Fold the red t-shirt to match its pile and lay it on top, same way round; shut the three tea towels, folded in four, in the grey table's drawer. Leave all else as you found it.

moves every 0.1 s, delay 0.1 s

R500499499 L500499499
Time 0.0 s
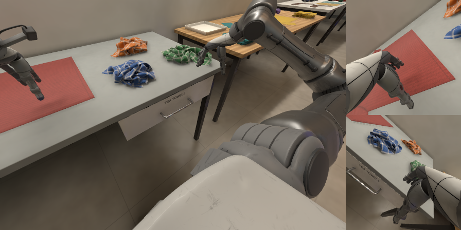C547 R538567387500600500429500571104t509490633i525612635m507613635r489613631e619556322 L385560341500600500571500429104t509510633i525388635m507387635r489387631e368513242 E454547

E510500
E534499
E568498
L500499498 E600497
E621496
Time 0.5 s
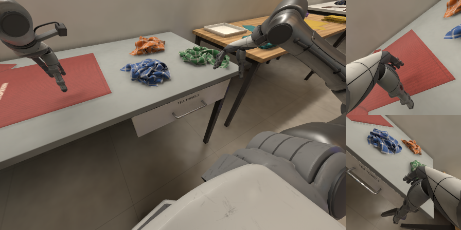C547 R572567373500600500447500585104t509490633i525612635m507613635r489613631e636556291 L413560363500600500553500415104t509510633i525388635m507387635r489387631e374513270 E467547

E626496
E613496
E584497
hold
hold
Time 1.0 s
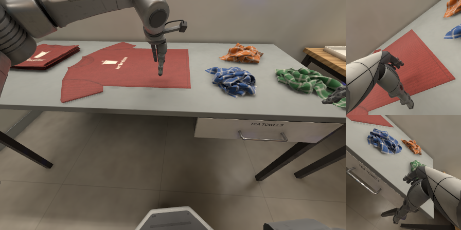C546 R634568313500600500498500600104t509490633i525612635m507613635r489613631e647557210 L492560386500600500502500400104t509510633i525388635m507387635r489387631e411513327 E498546

hold
hold
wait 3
E506500
E527500
E559500
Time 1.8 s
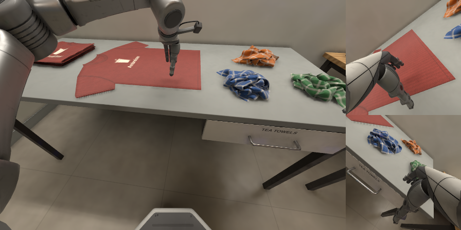C546 R637568308500600500502500600104t509490633i525612635m507613635r489613631e646557204 L498560386500600500498500400104t509510633i525388635m507387635r489387631e415513330 E501546

E591500
E611500
E612500
E593500
E559500
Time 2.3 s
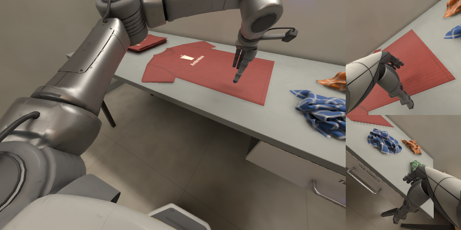C546 R656568225500600500553500585104t509490633i525612635m507613635r489613631e611557131 L576560363500600500448500415104t509510633i525388635m507387635r489387631e477513357 E531546

hold
hold
hold
hold
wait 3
R498496500 L499497500
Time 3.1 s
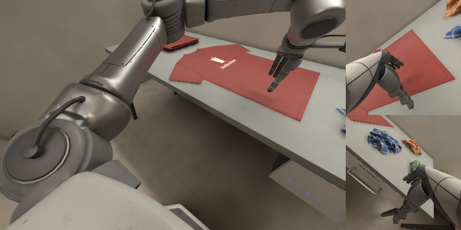C546 R655568208500600500561500579104t509490633i525612635m507613635r489613631e600557120 L590560354500600500439500421104t509510633i525388635m507387635r489387631e490513358 E537546

R498493500e501494500 L499493500e501495500
R499489500e500488500 L499489500e501490500
R499485499e500484500 L498485499e501486500
R499481499e501482500 L498482499e501483500
R499477500e501479501 L499477500e501480500
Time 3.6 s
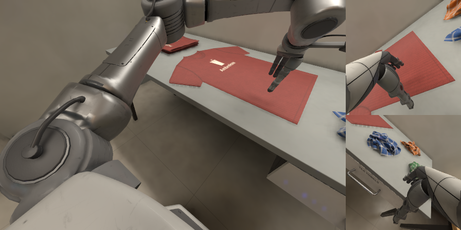C546 R655567208500600500561500579104t509490633i525612635m507613635r489613631e600557120 L589560354500600500439500421104t509510633i525388635m507387635r489387631e490514358 E537546

R498474500e502476501 L499474500e502478499
R498473500e502476501 L498474500e501478499
R499475500e502477501 L498475500e501479499
R499479500e501479501 L499479500e502481500
R499478500e501479500 L499479500e502480500
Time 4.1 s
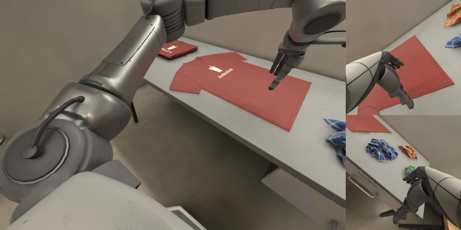C546 R655566208500600500561500579104t509490633i525612635m507613635r489613631e601556120 L590558354500600500439500421104t509510633i525388635m507387635r489387631e490512358 E537546

R499477500e501478500 L499478500e502479500
R498477499e500477500 L498477499e501478500
R498475499e500476500 L498475499e501478499
R498478500e501478501 L498478500e501480499
R499480500e501480501 L499480500e502482500
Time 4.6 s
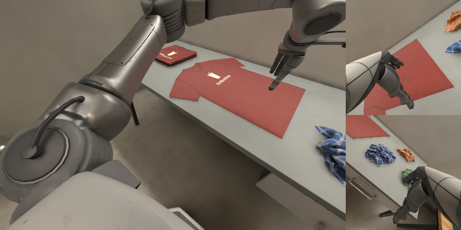C546 R655565208500600500561500579104t509490633i525612635m507613635r489613631e601557120 L589558354500600500439500421104t509510633i525388635m507387635r489387631e489513358 E537546

R499478500e501479501 L499479500e502481500
R499478500e501478500 L499478500e502480500
R498479500e500478500 L498479500e501480500
R498478499e500478500 L498478500e501480500
R498476499e501477501 L498476500e501479499
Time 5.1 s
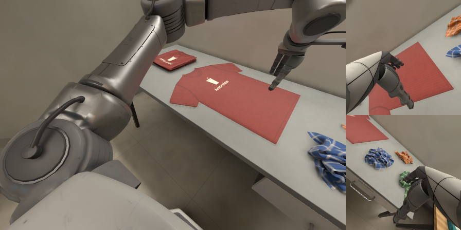C546 R655566208500600500561500579104t509490633i525612635m507613635r489613631e601557120 L590558354500600500439500421104t509510633i525388635m507387635r489387631e489514358 E537546

R499479500e501479501 L498479499e502481499
R499480500e501481501 L499481499e502482500
R499479500e501479501 L499480500e502481500
R498478500e501478500 L499478500e502480500
R498477500e501477500 L498478500e501479500
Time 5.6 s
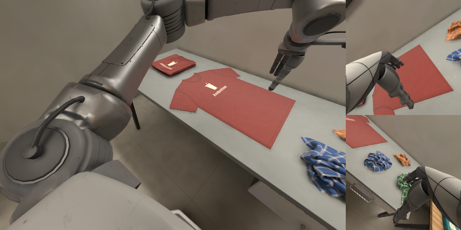C546 R655566208500600500561500579104t509490633i525612635m507613635r489613631e601556120 L590558354500600500439500421104t509510633i525388635m507387635r489387631e489512358 E537546

R498476500e501477501 L498477500e501478500
R498476500e501476500 L498476500e502478500
R498476499e501476500 L498476499e502478499
R499479499e501478500 L498479499e502481499
R499481500e501481501 L498481500e502483500
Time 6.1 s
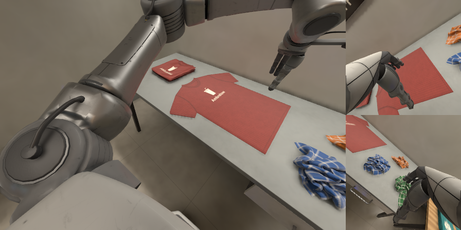C546 R655566208500600500561500579104t509490633i525612635m507613635r489613631e601556120 L589558354500600500439500421104t509510633i525388635m507387635r489387631e489512358 E537546

R498479500e501479501 L499479500e502481500
R498478500e500478500 L499478500e502480500
R498481500e500479500 L498481500e502481500
R498485500e500482500 L498486499e502484500
R498489500e500487500 L498490499e502490500
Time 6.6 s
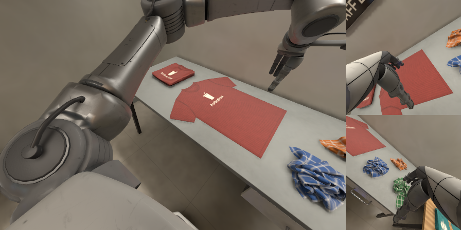C546 R654567208500600500561500579104t509490633i525612635m507613635r489613631e600557120 L589560354500600500439500421104t509510633i525388635m507387635r489387631e489513358 E537546

L499494500e502496500
R499497500
L498498500
hold
R498497499
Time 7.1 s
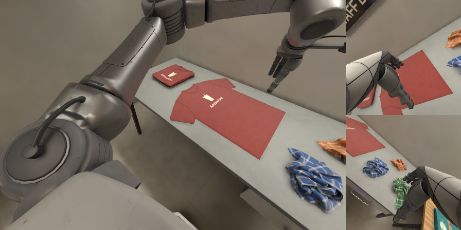C546 R655568208500600500561500579104t509490633i525612635m507613635r489613631e600557119 L589560354500600500439500421104t509510633i525388635m507387635r489387631e489513358 E537546

hold
B501502500
B506508498
B512516496
B518525494
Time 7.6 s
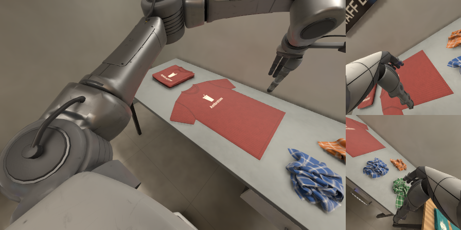C545 R654568209500600500561500579104t509490633i525612635m507613635r489613631e600557121 L589560354500600500439500421104t509510633i525388635m507387635r489387631e489513360 E537546

B523533493
B529540491
B533546489
B536550488
B539553487
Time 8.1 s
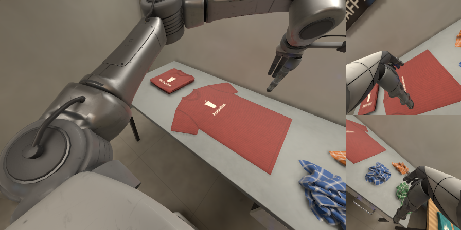C546 R654568209500600500561500579104t509490633i525612635m507613635r489613631e600556120 L589560354500600500439500421104t509510633i525388635m507387635r489387631e489513359 E537546

B541555487
B541556487
R498499500 B539555488
B537552488
B535548489
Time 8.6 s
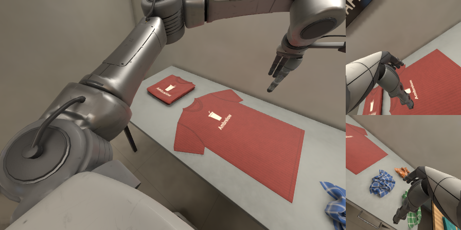C546 R654568208500600500561500579104t509490633i525612635m507613635r489613631e602557116 L589560354500600500439500421104t509510633i525388635m507387635r489387631e490513354 E537546

B531543490
B526536492
B521529493
B515521495
B509512497
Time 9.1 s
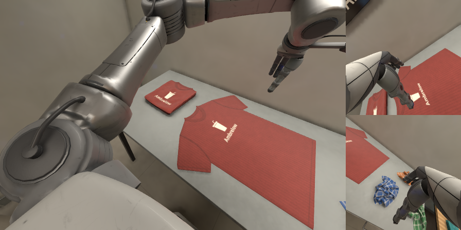C546 R655567207500600500561500579104t509490633i525612635m507613635r489613631e600557118 L589560353500600500439500421104t509510633i525388635m507387635r489387631e490513357 E537546

hold
hold
hold
hold
hold
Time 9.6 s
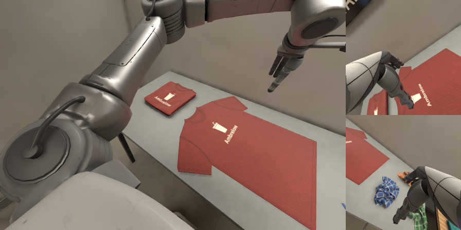C546 R654568208500600500561500579104t509490633i525612635m507613635r489613631e600557120 L589560354500600500439500421104t509510633i525388635m507387635r489387631e489513358 E537546

hold
hold
hold
hold
hold
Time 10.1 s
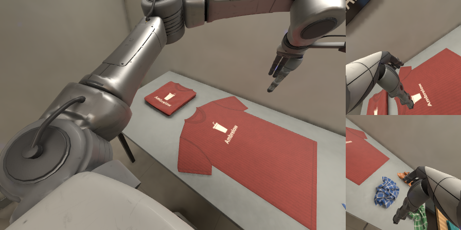C546 R654568208500600500561500579104t509490633i525612635m507613635r489613631e600557119 L589560354500600500439500421104t509510633i525388635m507387635r489387631e489513358 E537546

hold
E486505
E459513
E424524
E397532
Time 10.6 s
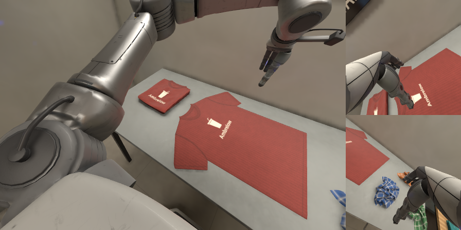C547 R656567223500600500554500584104t509490633i525612635m507613635r489613631e610556130 L578560362500600500446500416104t509510633i525388635m507387635r489387631e478513357 E532547

E386535
E395532
E423524
hold
hold
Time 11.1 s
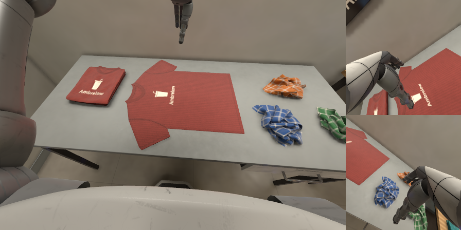C557 R639564307500600500504500600104t509490633i525612635m507613635r489613631e645553203 L502557389500600500496500400104t509510633i525388635m507387635r489387631e417510335 E502557

hold
hold
hold
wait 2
Re501506505
Re501516511
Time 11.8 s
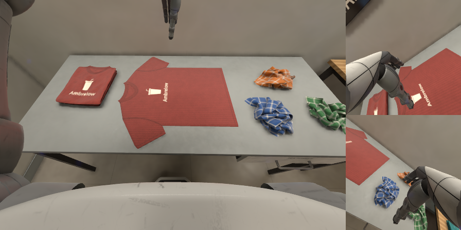C557 R636564313500600500501500600104t509490633i525612635m507613635r489613631e646554210 L496556389500600500500500400104t509510633i525388635m507387635r489387631e414510332 E500557

Re501523516
Re500525518
Re500526520
Re499526522
Re498527525
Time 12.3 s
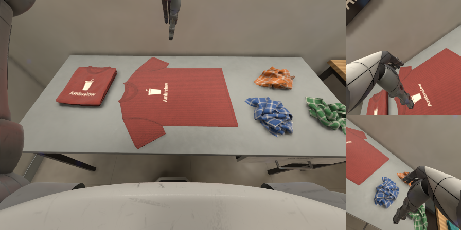C557 R636564313500600500501500600104t509490633i525612635m507613635r489613631e646568219 L496557389500600500500500400104t509510633i525388635m507387635r489387631e414510332 E500557

R495498504t500503501i500497501m500497500r500497500 L495500500t500497501i500503501m500503500r500504500
R490500514t501507501i500493501m500493500r500493500 L490504503t501493501i500507501m500507500r500507500
R482500526t501509500i500491500m500490500r500490500 L482508508t501491500i500510500m500510500r500509500
R475503537t502510500i500490499m500490500r500490500 L475512512t502490500i500510499m500510500r500510500
R472505543t502509500i500491499m500490500r500490500 L471515514t502491499i500509499m500510500r500510500
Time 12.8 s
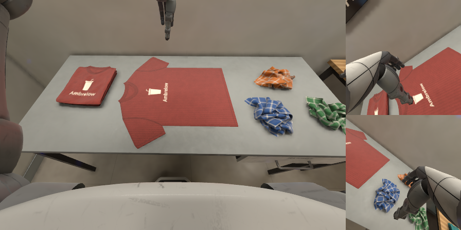C557 R629565323500600499501501600085t510500634i525601635m506602635r489602631e648566229 L489560393500600500499500400085t510500634i525399635m506398635r489397631e409512332 E500557

R472507544t502510500i500491500m500490500r500490500e505476532 L470516514t502491500i500505500m500510500r500510500
R472508543t501504500i500495500m500495500r500495500 L471517514t501496500i500506500m500505500r500505500
R473510542t501503500i500496500m500496500r500496500 L473518513i500501500m500501500r500504500
R474511541t500503500m500499500 L473519512t500490500i500506500m500502500
R475513540t501514499i500492500m500496499e498478535 L473520512t500499500i500502500m500502500r500501500
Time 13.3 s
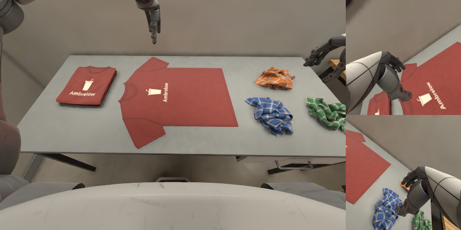C557 R616571347500600498501502600066t512509634i525592635m506592635r489592631e650550245 L475570400500600500499500400067t512490634i525407635m506406635r489408631e399519330 E500557

R476514540t500501500i500499500m500499500e495496541 L473521513t500497500i500503500r500501500
R477516539 L474521513t500502500i500499500m500501500
R477517539 L476521512i500499500
R477519537 L476522511i500499500
R478519536i500501500 L476523511
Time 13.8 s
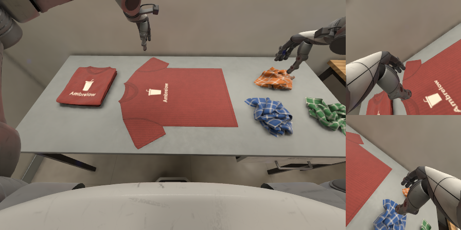C557 R605579366500600499501501600064t512511634i525590635m506591635r489592631e647553263 L463581407500600499499499400064t512489634i525409635m506408635r489408631e394525328 E500557

R478520535 L476523511
R479521535 L477524511i500501500
R481522534 L478525511
R482523533501501500500 L478525511501501500500
R483523531 L478525510
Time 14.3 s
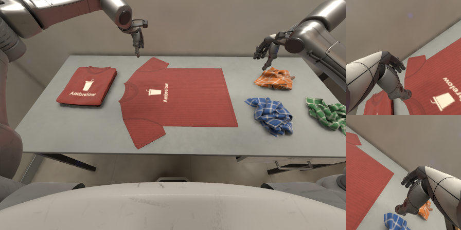C557 R595592386500600499501501600065t512511634i525591635m506591635r489592631e636568286 L451596414500600499499499400064t512489634i525409635m506409635r489408631e389535327 E500557

R483524530 L479525510
R485524530 L480526510
R486524530 L481527510
R487525528 L482527509
R488527527 L482528509
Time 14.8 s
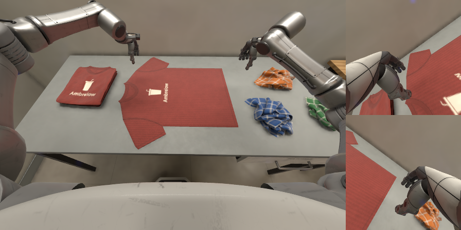C557 R588604401500600499502501600065t512510634i525591635m506591635r489592631e627574297 L441609420500600500498500400064t512489634i525409635m506409635r489408631e388542326 E500557

R488530526 L483529509
R489533525 L484530508
R490536524 L484532508
R491539524 L485533508
R491542522 L485535508
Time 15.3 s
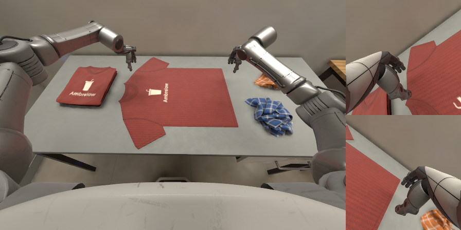C557 R583623417500600499502501600065t512510634i525591635m506591635r489592631e611583308 L432628426500600500498500400064t512489634i525409635m506409635r489408631e390554326 E500557

R492544521 L486536508
R493545520 L486536507
R494540517 L489532506
R495532512 L492525504
R498520507 L495515502
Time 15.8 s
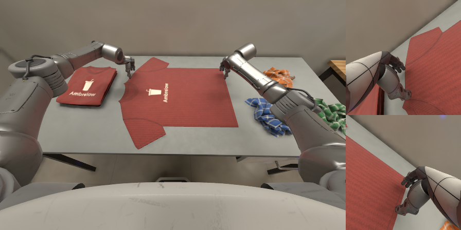C557 R580645427500600499501501600065t512510634i525591635m506591635r489592631e597589314 L426646430500600499498499400064t512489634i525409635m506409635r489408631e397567327 E500557

hold
R500501499
hold
hold
hold
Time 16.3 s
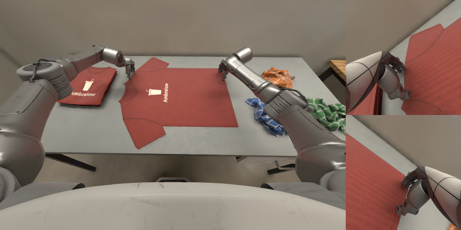C557 R580647428500600500502500600065t512510634i525591635m506591635r489592631e595590315 L425647430500600500499500400064t512489634i525409635m506409635r489408631e398568327 E500557

hold
R499499497 L501497497
R499498497e500500503
hold
hold
hold
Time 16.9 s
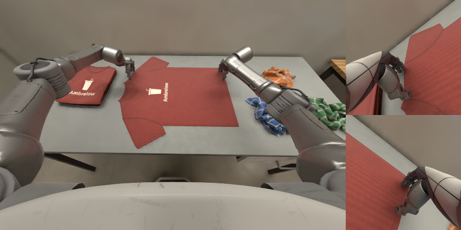C557 R579646428500600500502500600065t512510634i525591635m506591635r489592631e596589315 L425646430500600500499500400064t512489634i525409635m506409635r489408631e397567327 E500557

hold
R500501498 L502501497
R500504499 L503505497
R500505499 L504508498
R500504499 L505509499
R499503498 L505506498
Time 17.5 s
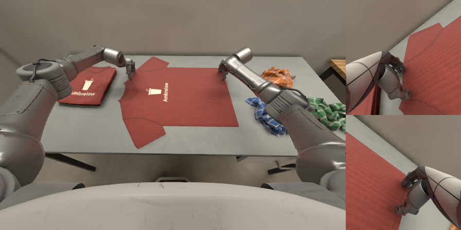C557 R579648428500600500502500600065t512510634i525591635m506591635r489592631e596589315 L426649430500600500499500400064t512489634i525409635m506409635r489408631e399569327 E500557

R500502498 L504502497
hold
L501499498
R499500499 L500500498
L500501498
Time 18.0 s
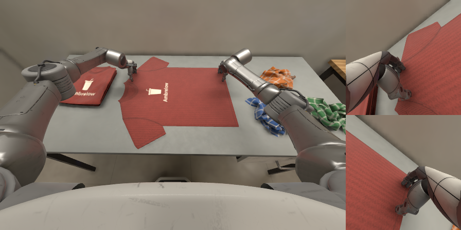C557 R579649428500600500502500600065t512510634i525591635m506591635r489592631e595590315 L428650430500600500499500400064t512489634i525409635m506409635r489408631e400570327 E500557

R500500498 L500501498
R500500498 L500501498
hold
R500500499 L501500498
R500500499 Li500499500
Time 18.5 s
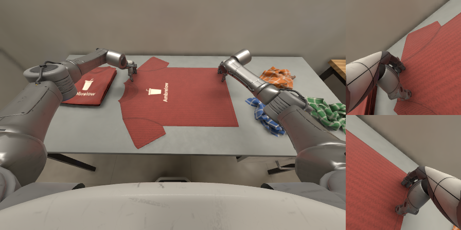C557 R579650428500600500502500600065t512510634i525591635m506591635r489592631e595590315 L427651430500600500499500400064t512489634i525409635m506409635r489408631e400570327 E500557

L500501498
R499500498
hold
R500500499
hold
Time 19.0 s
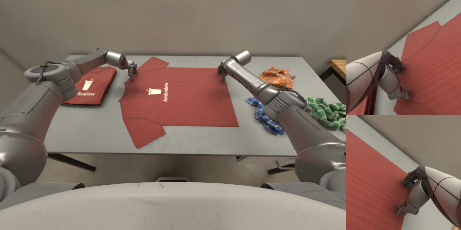C557 R579650428500600500502500600065t512510634i525591635m506591635r489592631e595590315 L428651430500600500499500400064t512489634i525409635m506409635r489408631e400571328 E500557

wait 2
R500500499 L500502498
R500502499 Li501499501
R500503499 L500503497
R500503499501500499500 L500503497499500499500
hold
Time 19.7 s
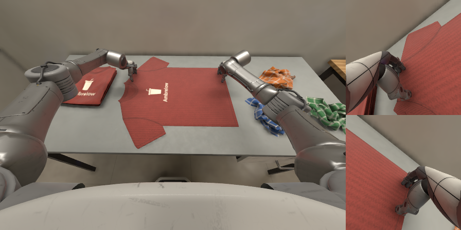C557 R579651428500600500502500600065t512510634i525591635m506591635r489592631e594591316 L427651431500600501499501400064t512489634i525410636m506409635r489408631e400571328 E500557

L501502498m500500501
L501502498i500499500
Rt500501500 Lt500501500
R500502499
L501501498i500498499
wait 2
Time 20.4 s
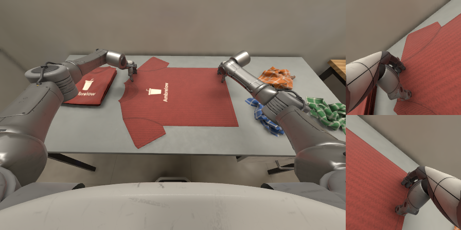C557 R580651429501600501502499600065t512510634i525591635m506591635r489592631e594591316 L428651431501600501499501400064t512489634i525409635m506409636r489408631e401571328 E500557

Rt501504500i500496500m500497500r500497500 Lt501496500i500503500m500504500r500504500
R500501498t501505500i500495500m500495500r500495500 Lt501495500i500506500m500505500r500505500
Ri500495500r500495500 Lt501495500m500505500r500505500
Rt501505500i500495500m500495500r500495500 Lt501495500i500505500m500505500r500505500
Ri500495500m500495500r500495500 Li500505500m500505500r500505500
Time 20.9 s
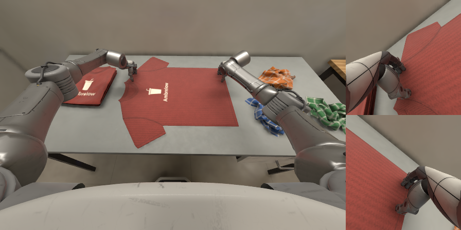C557 R579651428501600501501499600056t512513634i525585635m506586635r489586631e594591316 L428651431501600500499500400055t513485634i525414635m506414635r489415631e401571328 E500557

Rt501504500i500495500m500495500r500495500 L500500497t501496500i500505500m500505500r500505500
Rt501504500i500495500m500496500r500495500 Lt501496500i500505500m500505500r500505500
Rt501505500i500495500m500496500r500495500 Lt501496500i500504500m500505500r500505500
Ri500495500m500496500r500495500 L500501498t501496500i500504500m500505500r500505500
Rt501505500i500496500m500496500r500495500 Lt501496500i500504500m500505500r500505500
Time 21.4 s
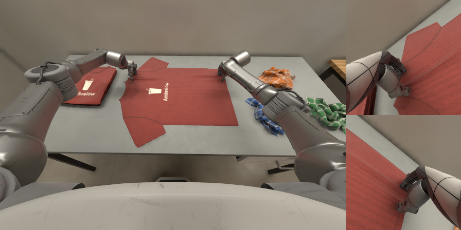C557 R579651428501600501501499600044t513518634i525578635m506578635r489578631e594591316 L428651431501600500499500400043t514480634i525420635m506422635r489423631e401571328 E500557

Rt501505500i500495500m500496500r500495500 Lt501496500i500504500m500505500r500505500
Rt501505500i500495500m500496500r500495500 Lt501496500i500504500m500505500r500505500
Rt501505500i500495500m500496500r500495500 Lt501496500i500504500m500505500r500505500
Rt501505500i500495500m500496500r500495500 L500502498t501495500i500504500m500505500r500505500
Rt501505500i500495500m500496500r500495500 Lt501495500i500504500m500505500r500505500
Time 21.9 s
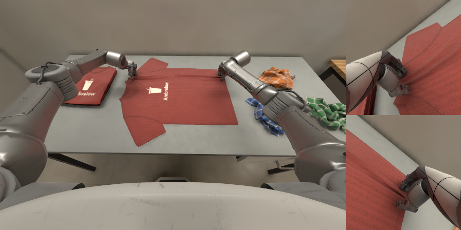C557 R579651428501600501501499600032t514523634i525571635m506572635r489569631e594591316 L428651431501600500499500400032t514476634i525426635m506429635r489431631e401571328 E500557

Rt501505500i500495500m500496500r500495500 Lt501495500i500503500m500505500r500505500
R500502499t501505500i500495500m500496500r500495500 Lt501495500i500503500m500505500r500505500
Rt501506500i500495500m500496500r500495500 L500501498t501495500i500503500m500505500r500505500
Rt501506500i500494500m500496501r500495500 Lt501494500i500503501m500505500r500505500
R500501498t501506500i500494500m500496501r500495500 L500502498t501494500i500503501m500505500r500505500
